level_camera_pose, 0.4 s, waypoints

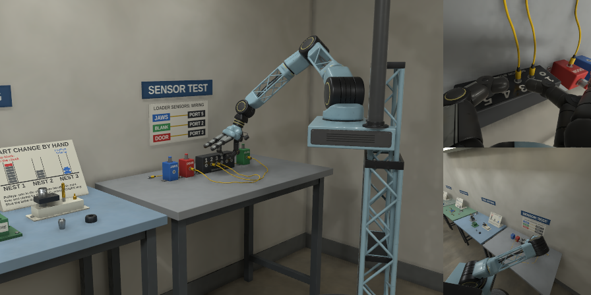R 12 463 2366, -41 89 -18, -66 -43 -62, 26, tips 0 -26 158, 30 125 157, 0 24 160, -30 123 159. Base. Camera 1397, 0 17 98, 100 0 0
R503616841459589482434457438026t500500500i500500500m500500500r500500500 B500500500

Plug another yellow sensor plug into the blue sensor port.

R511602851462588527415478451026i500499501r500503498
